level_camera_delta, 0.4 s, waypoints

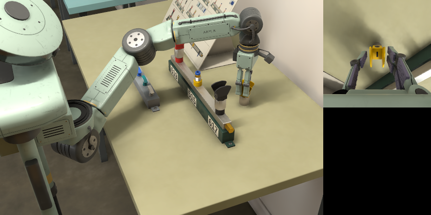R 251 847 1215, 0 100 0, -43 0 -90, 54. Base. Camera 921, -3 61 79, 100 5 0

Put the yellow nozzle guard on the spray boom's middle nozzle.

R500500500500500500474 B500500500
